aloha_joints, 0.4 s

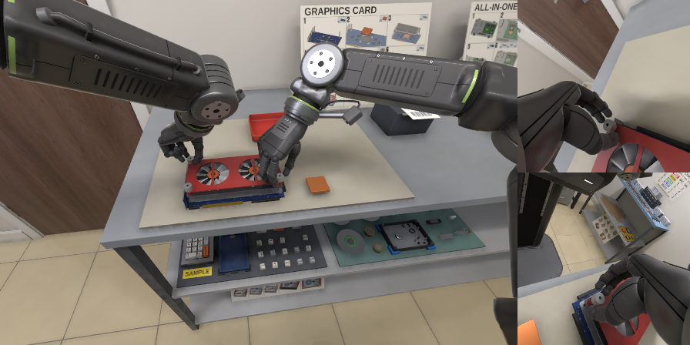R joints 108 42 -102 99 138 -75 -72, 438 -96 65, 0 0 -100, -52 85 0, 23, tips 13 22 105, 20 57 106, 5 57 105, -8 34 55, -18 32 50. L joints 135 8 -131 100 102 -79 127, 516 84 66, 0 0 -100, -59 -81 1, 22, tips 13 -22 104, 20 -56 105, 5 -57 105, -8 -34 55, -18 -33 50. Torso joints 533. Base. Camera 134 -12 386, 70 -10 -71, -14 -99 0
[2.348, 0.146, -2.294, 1.738, 1.786, -1.383, 2.225, 0.27, 0.013, -0.022, 0.104, 0.020, -0.056, 0.105, 0.005, -0.057, 0.105, -0.008, -0.034, 0.055, -0.018, -0.033, 0.050, 1.886, 0.730, -1.775, 1.720, 2.408, -1.307, -1.251, 0.28, 0.013, 0.022, 0.105, 0.020, 0.057, 0.106, 0.005, 0.057, 0.105, -0.008, 0.034, 0.055, -0.018, 0.032, 0.050, 0.533, 0.000, 0.000, 0.000]

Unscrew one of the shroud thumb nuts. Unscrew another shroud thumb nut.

[2.374, 0.384, -2.273, 1.968, 1.472, -1.067, 1.756, 0.27, 0.013, -0.022, 0.104, 0.020, -0.057, 0.105, 0.005, -0.057, 0.105, -0.008, -0.034, 0.055, -0.018, -0.033, 0.050, 2.095, 0.875, -1.975, 2.006, 2.167, -0.858, -0.497, 0.28, 0.014, 0.022, 0.104, 0.020, 0.057, 0.106, 0.005, 0.057, 0.105, -0.008, 0.034, 0.055, -0.018, 0.032, 0.049, 0.533, 0.000, 0.000, 0.000]
